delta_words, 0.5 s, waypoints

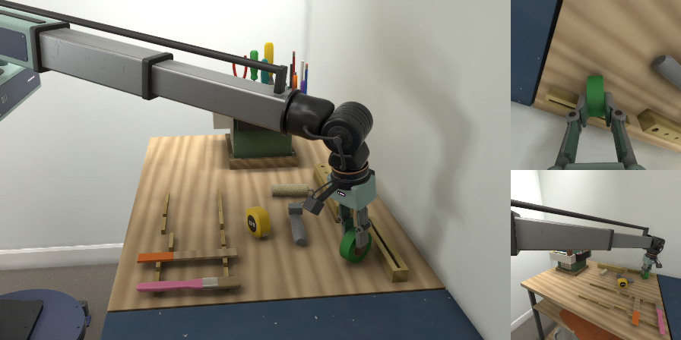R 188 497 816, 15 98 12, -62 0 78, 22. Base. Camera 560, 0 41 91, 100 0 0

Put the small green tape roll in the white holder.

R left 35 up 99 away 158 tipnear 3 ccw 14 tipleft 1 close 21 B500500500
